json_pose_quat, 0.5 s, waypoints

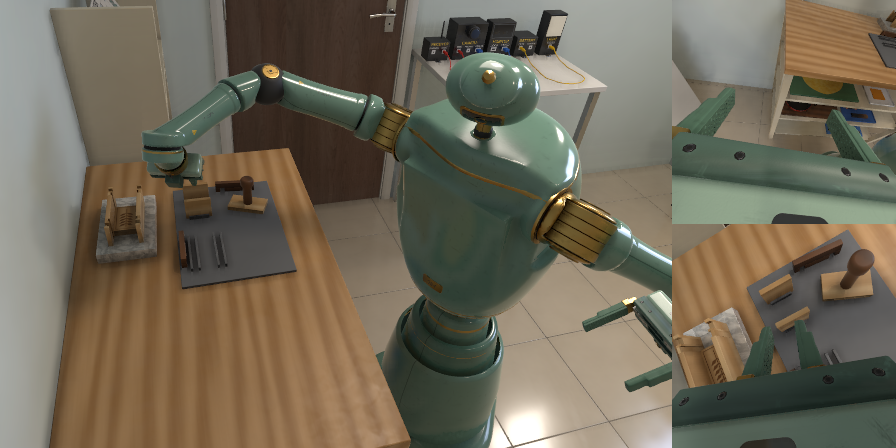R 514 -496 1007, -40 -46 -79, -75 66 0, 26. L 254 410 1062, 76 -44 -48, -51 -86 -2, 110. Base. Camera 978 507 1728, -55 -57 -62, -75 66 6
{"right": {"position": [0.514, -0.496, 1.007], "rotation": [0.295, 0.390, -0.862, 0.135], "gripper": 0.026}, "left": {"position": [0.254, 0.410, 1.062], "rotation": [0.128, 0.827, -0.233, 0.494], "gripper": 0.110}, "base": [0.000, 0.000, 0.000]}

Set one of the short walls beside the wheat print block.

{"right": {"position": [0.486, -0.525, 0.998], "rotation": [0.253, 0.612, -0.718, 0.215], "gripper": 0.029}}
